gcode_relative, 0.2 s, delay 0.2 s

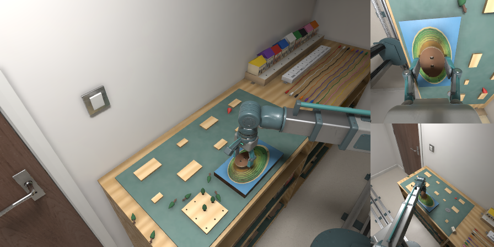R 561 301 942, 1 -1 -100, 100 -2 1, 55. Base. Camera 247 843 1696, 56 -48 -68, -69 -72 -7

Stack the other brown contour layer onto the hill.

G91 G1 X-0.4 Y0.0 Z-4.8 A0.0 B0.0 C0.0 S45.0
